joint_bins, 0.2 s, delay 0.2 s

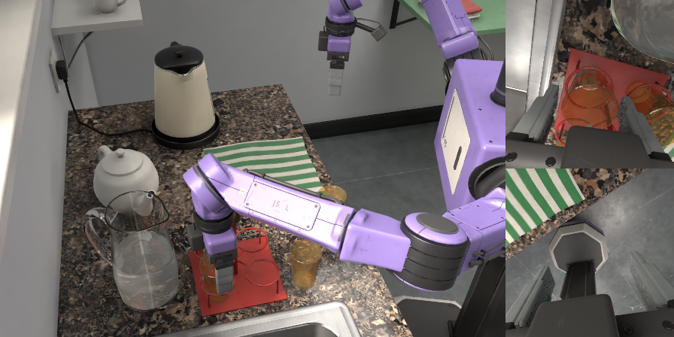R joints 152 45 58 114 -11 -110 92, 392 -164 1092, 0 0 -100, 0 -100 0, 94. L joints 121 49 61 74 -34 -110 82, 582 361 990, 0 0 -100, 45 -89 0, 74. Torso joints 674. Base. Camera 430 988 1764, 11 -76 -64, -99 -14 0

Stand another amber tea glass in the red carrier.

128 128 128 128 128 128 128 255 132 126 128 126 133 123 130 200 128 128 128 128
